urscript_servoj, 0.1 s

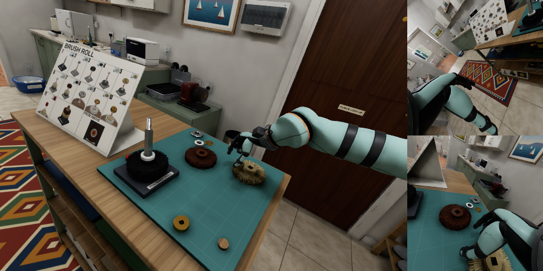R joints 103 114 -83 114 -103 52 -137, 543 -403 939, 14 35 -92, 93 -36 0, 31, tips 12 9 105, 13 69 106, 5 37 62. L joints 13 102 68 127 161 -134 102, 343 318 1100, 0 0 -100, -100 0 0, 81, tips 13 10 103, 18 -89 104, 3 -90 105. Torso joints 114. Base. Head -33 14. Camera 242 -51 1239, 70 -53 -48, -52 -84 17
servoj([1.7907, 1.9972, -1.4556, 1.9913, -1.7924, 0.9139, -2.3839]) # right
rq_move(158) # right
set_thumb([0.012, 0.009, 0.105]) # right
set_index([0.013, 0.069, 0.106]) # right
set_middle([0.005, 0.037, 0.062]) # right
servoj([0.2351, 1.7833, 1.1806, 2.2108, 2.8013, -2.3470, 1.7771]) # left
rq_move(0) # left
set_thumb([0.013, 0.010, 0.103]) # left
set_index([0.018, -0.089, 0.104]) # left
set_middle([0.003, -0.090, 0.105]) # left
set_torso([0.114])
set_base([0.000, 0.000, 0.0000])
set_head([-0.5788, 0.2393])

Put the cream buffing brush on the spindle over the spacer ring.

servoj([1.7571, 2.0859, -1.4768, 1.9435, -1.6807, 0.8769, -2.5261]) # right
rq_move(157) # right
set_thumb([0.012, 0.010, 0.105]) # right
set_middle([0.006, 0.037, 0.062]) # right
servoj([0.2350, 1.7837, 1.1796, 2.2109, 2.7998, -2.3463, 1.7761]) # left
